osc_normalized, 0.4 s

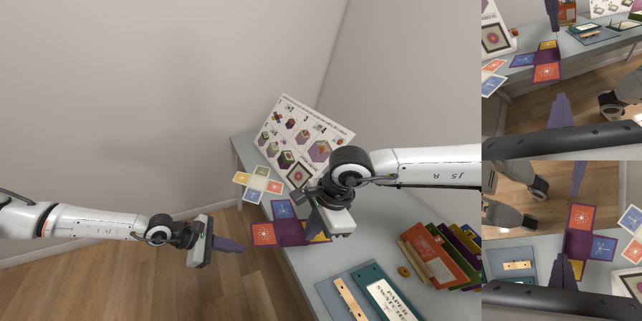R 384 -154 858, -2 0 -100, 98 19 -2, 0. L 358 39 757, 15 -77 -62, -98 -18 0, 0. Base. Camera 154 11 1314, 75 10 -65, 13 -99 0

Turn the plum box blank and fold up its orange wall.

[0.000, 0.000, 0.000, 0.000, 0.000, 0.000, 1.00, 0.025, -0.143, -0.002, -0.002, 0.014, 0.000, 1.00, 0.000, 0.000, 0.000]
